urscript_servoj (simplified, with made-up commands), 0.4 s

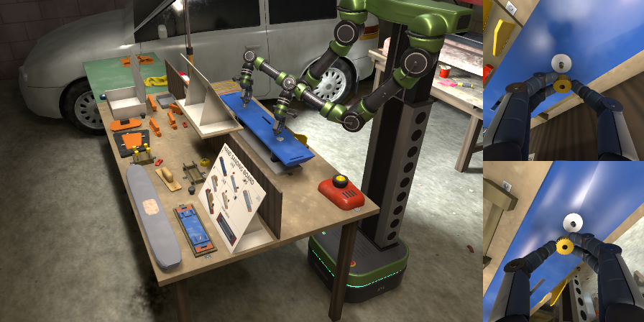R joints 54 27 88 41 -112 101, 441 -611 165, -3 -3 -100, -74 -67 5, 18, tips 0 -18 145, 12 16 147, -12 18 146. L joints -56 28 83 -41 -105 -93, 455 -213 163, 7 -12 -99, 75 66 -3, 17, tips 0 18 145, 12 -16 147, -12 -17 147. Torso joints 687. Base. Camera 1340 1359 1154, -34 -77 -54, -91 41 -1
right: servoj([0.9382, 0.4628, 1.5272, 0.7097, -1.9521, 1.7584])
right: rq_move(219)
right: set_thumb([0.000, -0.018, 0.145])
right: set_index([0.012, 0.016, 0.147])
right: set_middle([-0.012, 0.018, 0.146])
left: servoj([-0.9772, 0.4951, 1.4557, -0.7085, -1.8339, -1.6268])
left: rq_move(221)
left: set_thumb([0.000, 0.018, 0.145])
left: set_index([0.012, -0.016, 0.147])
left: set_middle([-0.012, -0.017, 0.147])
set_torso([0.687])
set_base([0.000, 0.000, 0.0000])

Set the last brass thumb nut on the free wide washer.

right: servoj([0.9660, 0.5029, 1.4392, 0.6946, -1.9234, 1.6828])
right: rq_move(249)
right: set_thumb([0.000, -0.008, 0.142])
right: set_index([0.012, 0.010, 0.145])
right: set_middle([-0.012, 0.007, 0.142])
left: servoj([-0.9842, 0.4592, 1.4977, -0.7014, -1.8556, -1.6255])
left: rq_move(251)
left: set_thumb([0.000, 0.007, 0.141])
left: set_index([0.012, -0.007, 0.144])
left: set_middle([-0.012, -0.007, 0.144])
set_base([0.000, 0.000, 0.0001])
